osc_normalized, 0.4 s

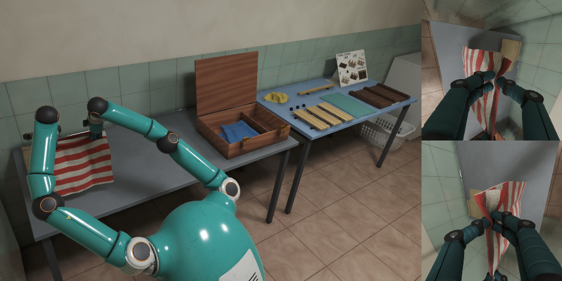R 602 62 386, 56 -15 -82, -79 21 -58, 0, tips 0 -11 145, 12 6 146, -12 6 146. L 647 227 383, 55 -13 -83, 80 -21 56, 2, tips 0 16 145, 12 -2 145, -12 -3 145. Base. Camera -492 617 1153, 53 -64 -55, -74 -67 8

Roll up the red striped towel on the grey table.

[0.000, 0.000, 0.000, 0.000, 0.000, 0.000, 1.00, 0.000, 0.000, 0.000, 0.000, 0.000, 0.000, 0.000, 0.000, 0.000, 0.000, 0.000, 0.000, 0.000, 0.000, 0.000, 1.00, 0.000, 0.000, 0.000, 0.000, 0.000, 0.000, 0.000, 0.000, 0.000, 0.000, 0.000, 0.000]
